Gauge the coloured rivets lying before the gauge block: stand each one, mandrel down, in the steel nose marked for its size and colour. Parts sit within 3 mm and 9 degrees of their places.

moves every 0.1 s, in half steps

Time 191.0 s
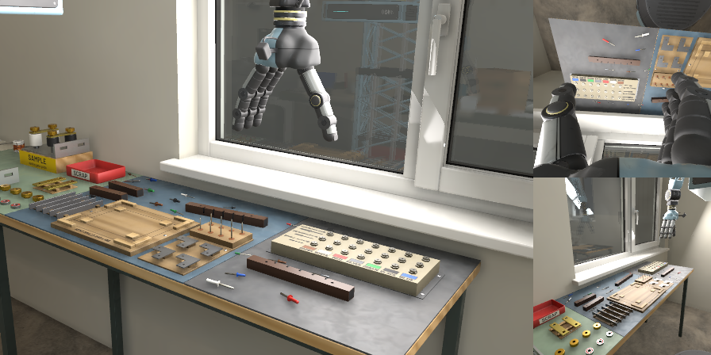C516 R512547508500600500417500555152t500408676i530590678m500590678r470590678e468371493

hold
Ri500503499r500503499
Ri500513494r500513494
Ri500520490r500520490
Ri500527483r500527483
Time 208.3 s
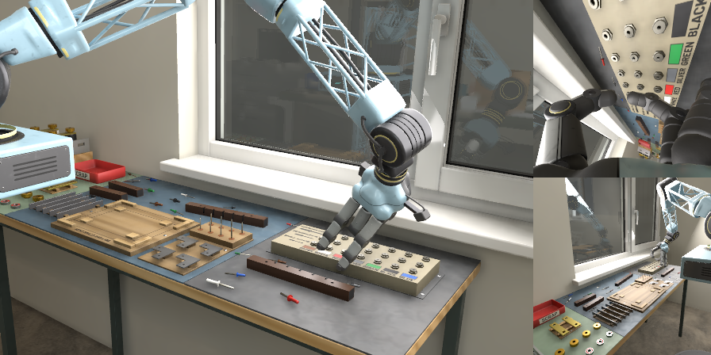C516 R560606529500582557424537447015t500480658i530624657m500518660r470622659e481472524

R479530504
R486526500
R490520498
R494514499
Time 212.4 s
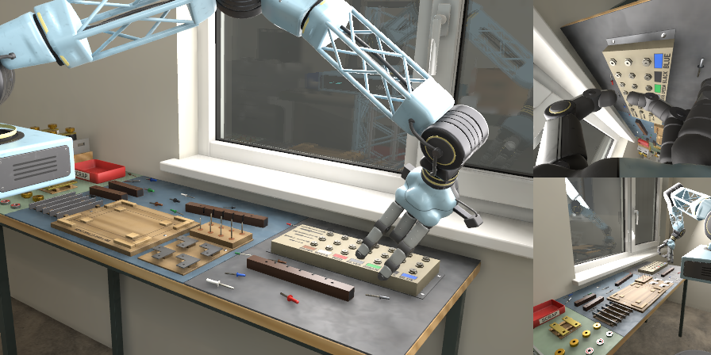C516 R578601510500582557424537447015t500480658i530625657m500518660r470622659e489482510

R520530538
R516530535
R502530521e506524513
R492530509
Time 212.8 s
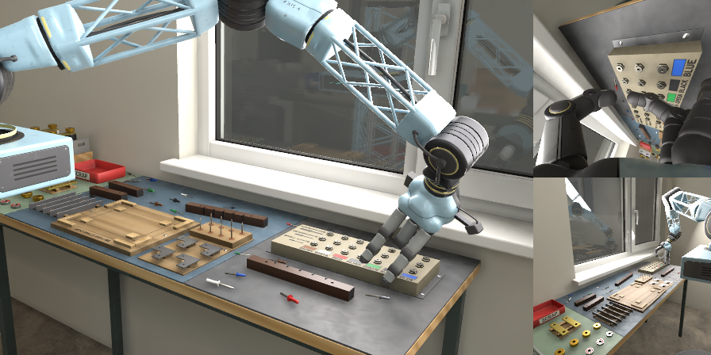C516 R581607516499582557424537446015t500480658i530625657m500518660r470622659e491488513

R486528501
R488520498
R489512496
R492504490
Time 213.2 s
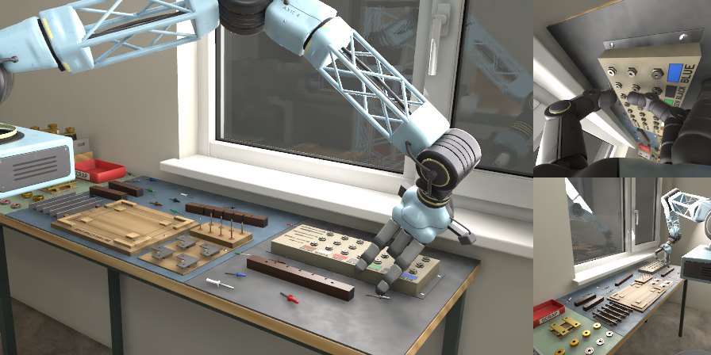C516 R578612516500582557424537447015t500480658i530625657m500518660r470622659e491489513

R495500485
R495500481
R493500481
R491498482
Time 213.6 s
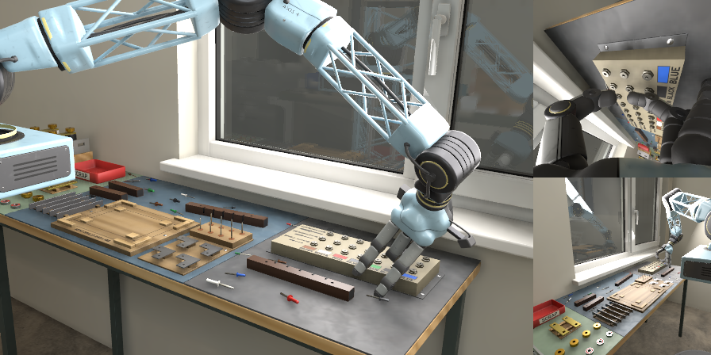C516 R577612513500582557424537447015t500480658i530625657m500518660r470622659e491488512

R489500484
R486500485
R488500488
R488500490
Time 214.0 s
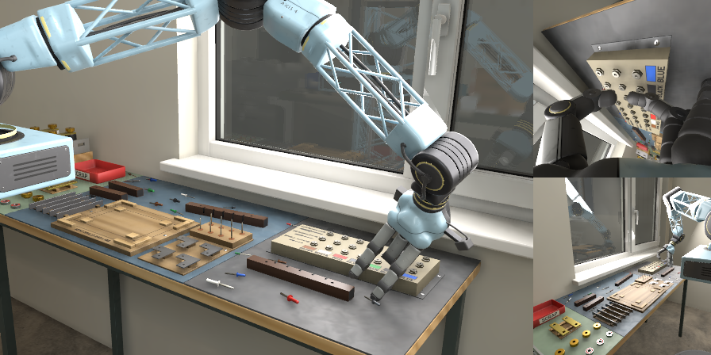C516 R575611510500582557424537447015t500480658i530625657m500518660r470622659e491486511

R489500492
R491500492
hold
R498498498
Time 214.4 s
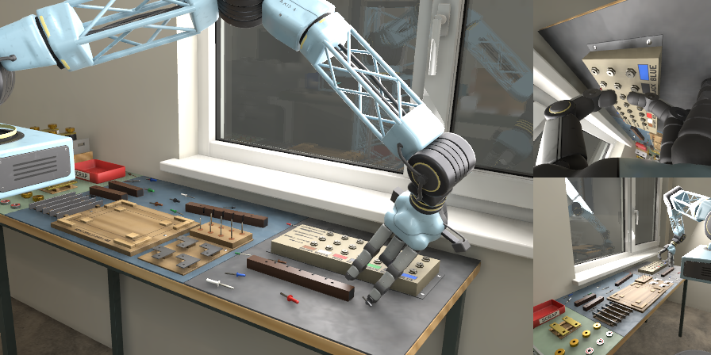C516 R573612508500582557424537447015t500480658i530625657m500518660r470622659e490486510

R506488501
R512476502
R508468499e495488505
R497464495e491480506
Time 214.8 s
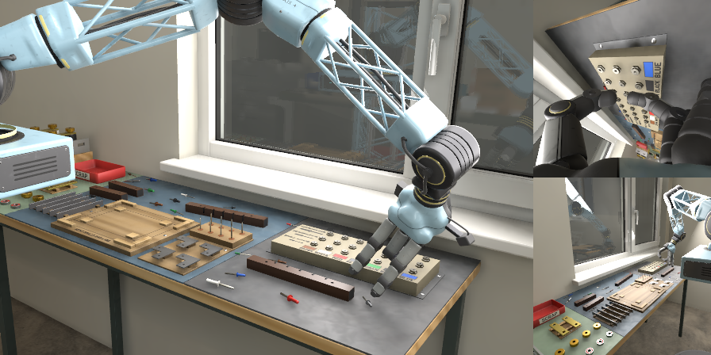C516 R575608508500582557424537447015t500480658i530625657m500518660r470622659e490484510

R489464494
R489466494
R492478497
hold
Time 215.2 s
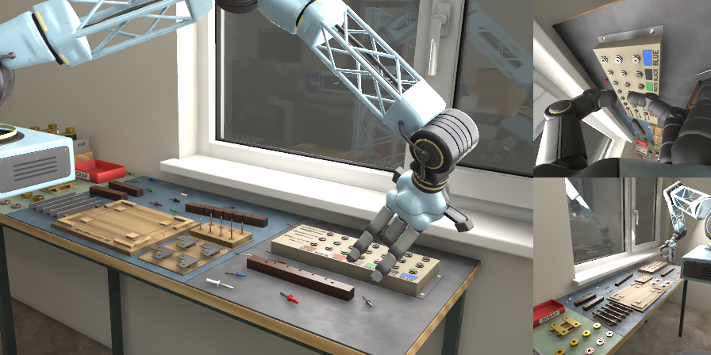C516 R573601507500582557424537447015t500480658i530625657m500518660r470622659e488479511

hold
hold
R500498500
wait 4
R501494496491504503500
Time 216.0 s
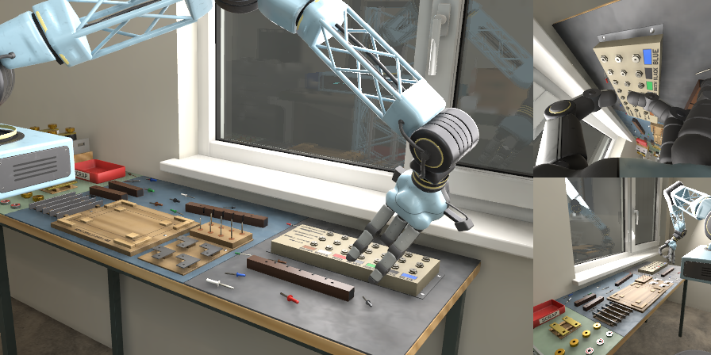C516 R573601507500582557424537447015t500480658i530625657m500518660r470622659e488479511

R498490487482508507500
R490492478474514510500
R478504464467518512500
R466516451461520513500
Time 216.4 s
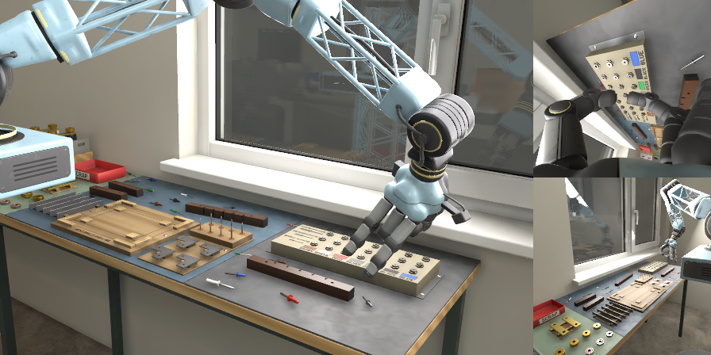C516 R571601502499590544418524449015t500480658i530625657m500518660r470622659e485477518

R458526442455524514500e480510578
R451536434451524512500e478520588
R447544432452522508500e478530588
R448550436457518502500
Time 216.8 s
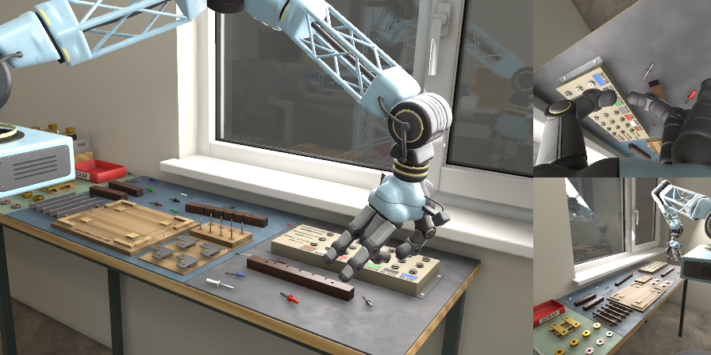C516 R562608489496599515409503459015t500480658i530625657m500518660r470622659e481480533

R455548445462516499500
R468542462470510497500
R480534478478504496500
R490520488486502498500
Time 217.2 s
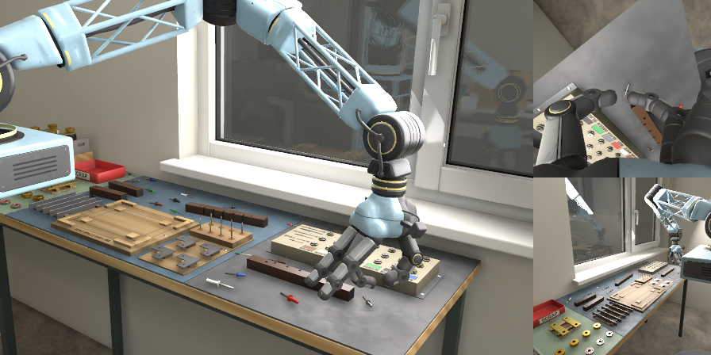C516 R555616480499600495406497466015t500480658i530625657m500518660r470622659e478486543

hold
hold
R500500498500500500500
hold
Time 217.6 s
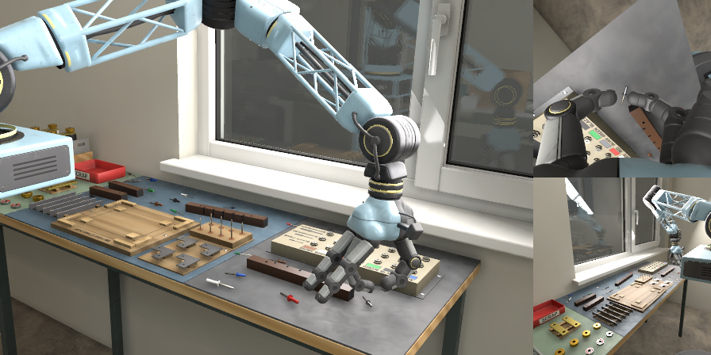C516 R555617480499600492406496466015t500480658i530625657m500518660r470622659e478487545

R494506501500496500500
R484518501500490500500
R480528500500488500500
R488530498
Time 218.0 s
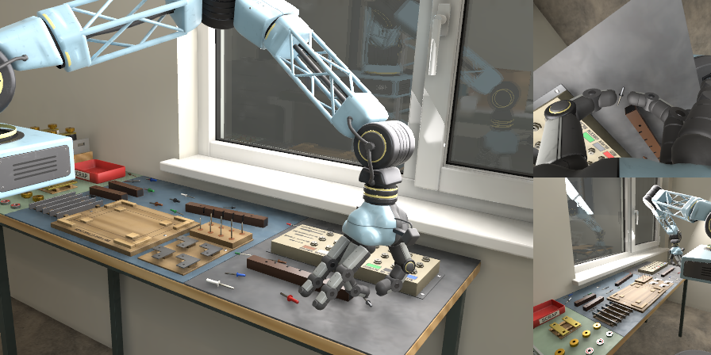C516 R552621480499600493408496461015t500480658i530625657m500518660r470622659e478487545

R496528499
R500524500
R500518500
R500512500
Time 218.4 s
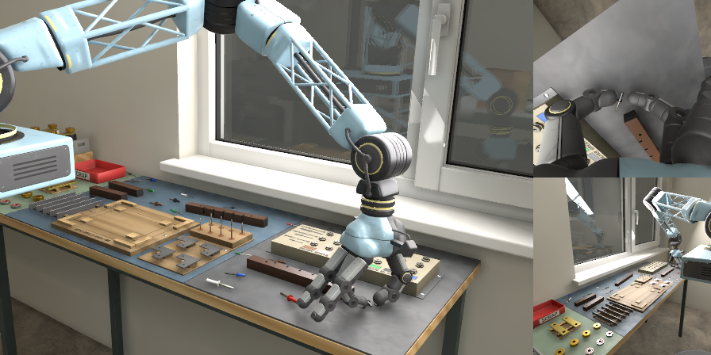C516 R552626480499600492408496461015t500480658i530625657m500518660r470622659e479489544

R500508500
hold
Rt500500501
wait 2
R498504502t500502501m500497500r500502498
R498506502t500504501m500495500
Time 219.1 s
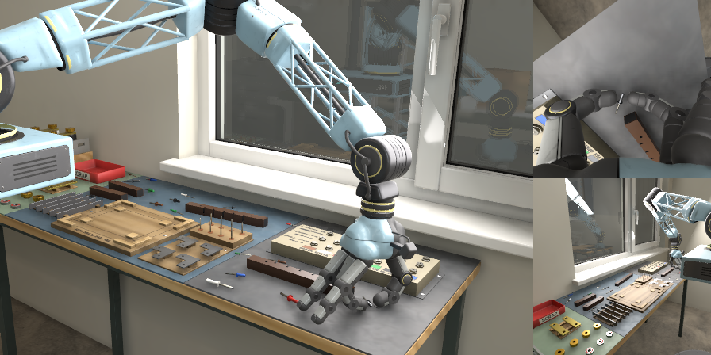C516 R552626480500600493408497461014t500481657i530625657m500518660r470622659e479490544

R498504502
Rt500503501m500495500
Rt500503501m500495500
Rt500503501m500495500
